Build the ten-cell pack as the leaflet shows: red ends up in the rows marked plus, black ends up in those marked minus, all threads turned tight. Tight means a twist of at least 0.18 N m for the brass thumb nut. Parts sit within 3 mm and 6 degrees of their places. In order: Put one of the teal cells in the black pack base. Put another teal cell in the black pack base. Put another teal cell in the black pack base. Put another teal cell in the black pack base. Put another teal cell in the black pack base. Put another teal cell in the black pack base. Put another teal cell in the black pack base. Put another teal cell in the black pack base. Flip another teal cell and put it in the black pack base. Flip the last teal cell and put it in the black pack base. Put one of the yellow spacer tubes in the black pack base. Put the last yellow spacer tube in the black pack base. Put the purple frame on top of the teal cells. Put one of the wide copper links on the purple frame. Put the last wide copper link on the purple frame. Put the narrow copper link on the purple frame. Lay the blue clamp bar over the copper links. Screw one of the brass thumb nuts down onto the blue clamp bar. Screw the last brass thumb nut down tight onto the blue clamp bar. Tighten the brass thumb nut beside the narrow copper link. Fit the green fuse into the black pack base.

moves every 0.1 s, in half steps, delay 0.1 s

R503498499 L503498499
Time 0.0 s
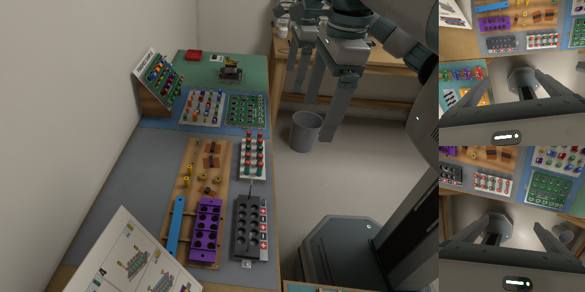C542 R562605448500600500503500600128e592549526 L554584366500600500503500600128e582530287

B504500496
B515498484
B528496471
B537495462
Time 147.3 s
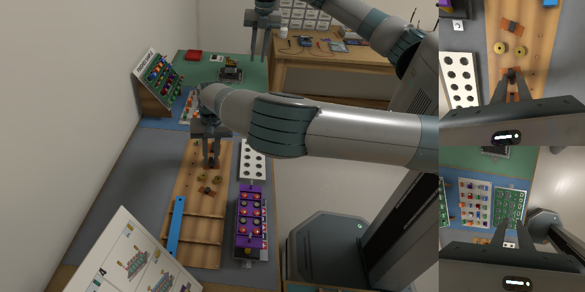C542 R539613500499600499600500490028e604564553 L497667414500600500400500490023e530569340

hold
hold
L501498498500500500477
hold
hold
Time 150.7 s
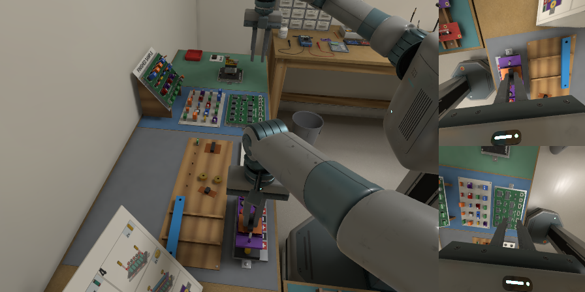C542 R539613500499600500600500490028e604564553 L524648343500600500400500509012e562558270

L503512504498500499500
L502514501
hold
hold
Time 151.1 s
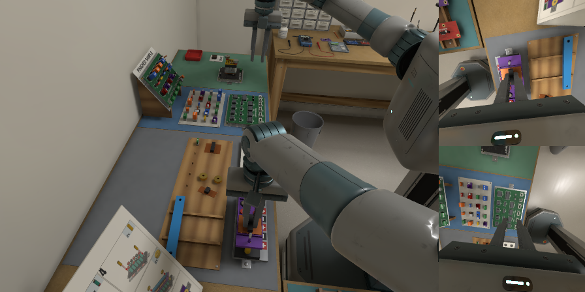C542 R539613500499600500600500490028e604564553 L524650344500600500400501509012e560559271

L503500499
hold
hold
L503500499500500500511
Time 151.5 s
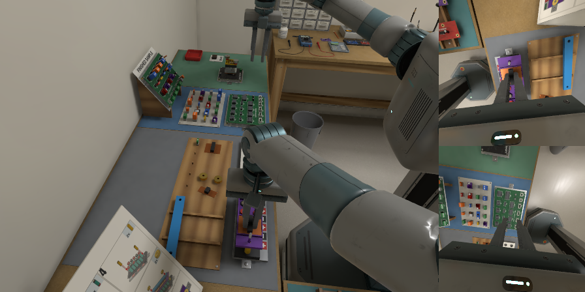C542 R539613500499600500600500490028e604564553 L524651344500600500400500509012e560559271

hold
hold
hold
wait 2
L502480501
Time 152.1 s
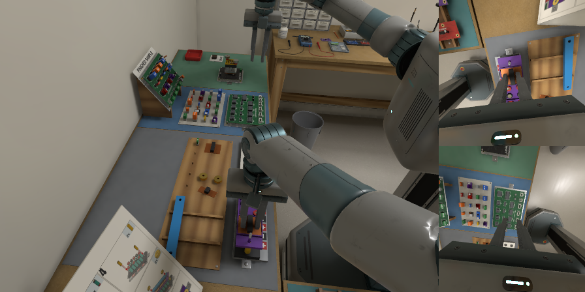C542 R539613500499600500600500490028e604564553 L524651344500600500400500509023e560559271

L500462504
L496442520
L489436542e481462535
L480454575e455462567
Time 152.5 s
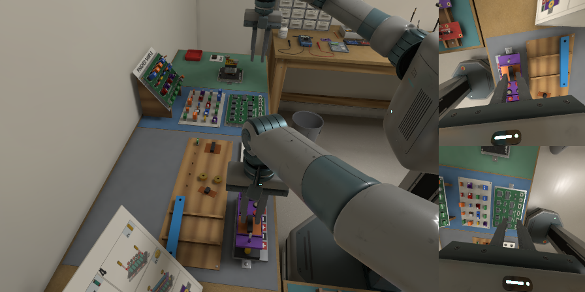C542 R539613500499600500600500490028e604564553 L524645345500600500400500509023e561557271

L473480606500502500500e434468596
L467504625e421482617
L465518633e421494626
L465522633e426502628
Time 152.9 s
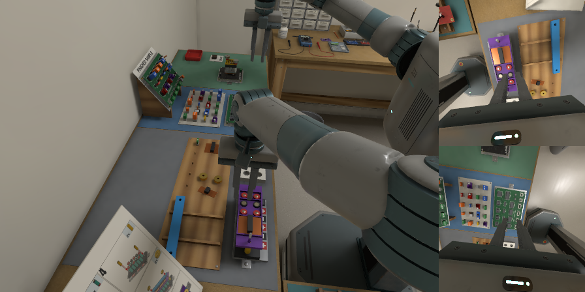C542 R539613500499600500600500490028e604564553 L519642362500600499401501510023e552552284

L466524634e432508629
L466524634
L466524634
L465524633
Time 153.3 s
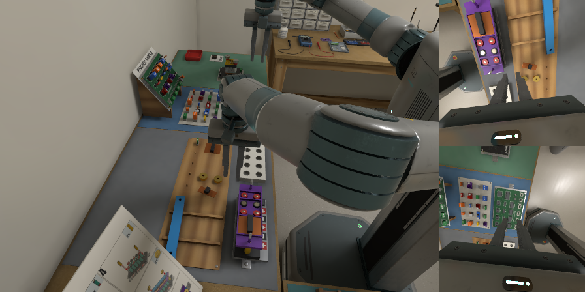C542 R539613500499600500600501490028e604564553 L513646383501600499401501510023e541552305

L465524633
L465524633e467528637
L465524631
L463524632
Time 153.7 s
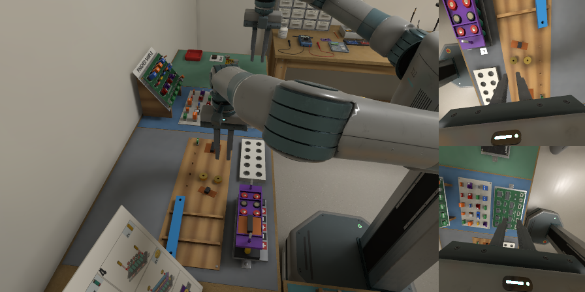C542 R539613500499600500600500490028e604564553 L506650405501600499401501510023e533556326

L465526629
L468534619
L473542601
L480548571501502503500
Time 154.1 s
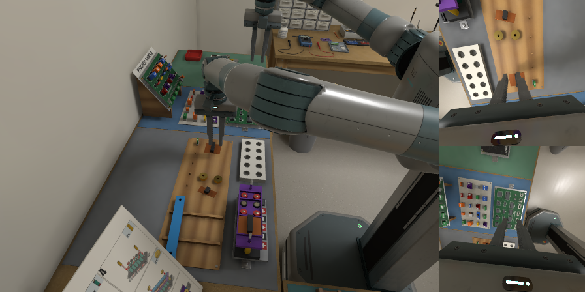C542 R539613501499600499600501490028e604564553 L500655426501600499401501510023e531562348

L489546542
L495532518
L498516504
L501504498502500501500
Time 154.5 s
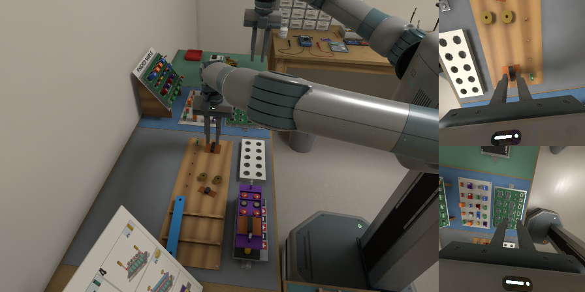C542 R539613500499600499600500490028e604564553 L498662434500600499401500511023e531569359

hold
hold
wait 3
L500498496
hold
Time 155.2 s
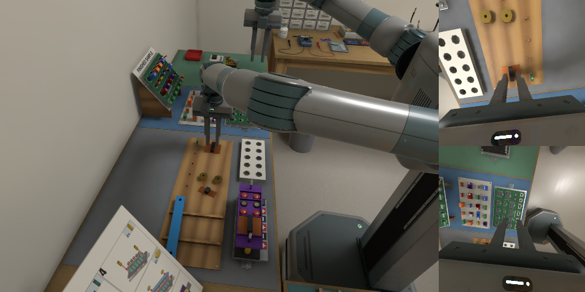C542 R539613500499600499600500490028e604564553 L498662434500600500401500511023e531570358

hold
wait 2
L504508497
L503518495
L504528493
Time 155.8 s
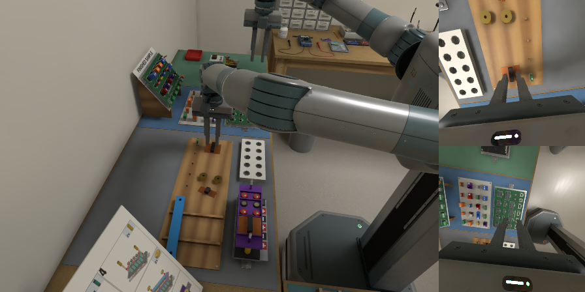C542 R539613500499600499600500490028e604564553 L498663433500600500401500511023e531570358

L503528495
L502520496
hold
hold
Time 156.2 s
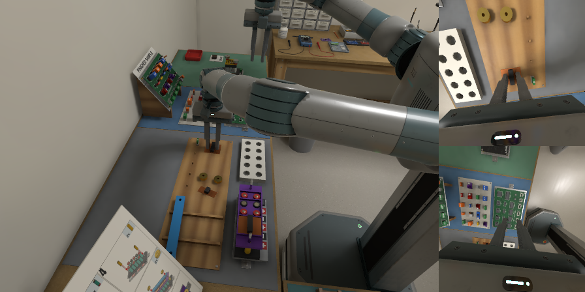C542 R539613500499600499600500490028e604564553 L498667433500600500401500511023e530572358

hold
hold
L503498499500502500477
hold
hold
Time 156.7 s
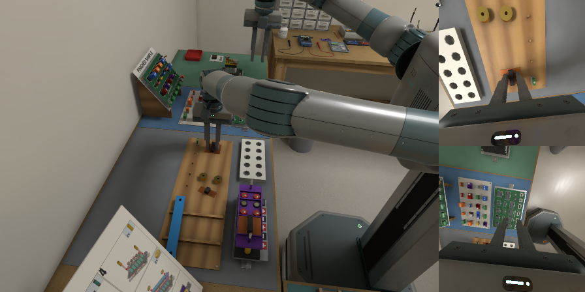C542 R539613500499600499600500490028e604564553 L498668433500600500401500511012e530573358

hold
L502490496
L502474496
L503450490
L509428480e504450480
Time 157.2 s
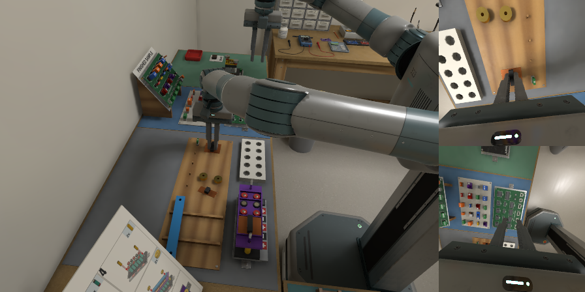C542 R539613500499600499600500490028e604564553 L498667433500600500401500512012e530572358

L517416457e504440450
L526418426500498500500e504436420
L537432397e506444392
L542446380e510450380
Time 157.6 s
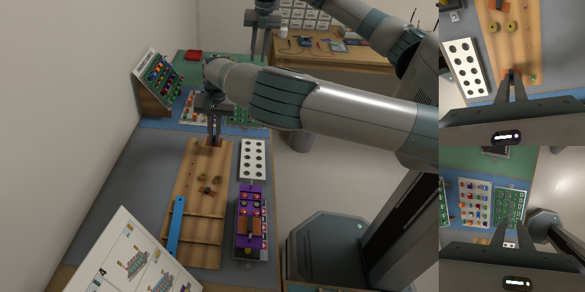C542 R539613501499600499600500490028e604564553 L500655428500600500401500512012e531563351

L546456373
L547460371
L548460369
L548460369
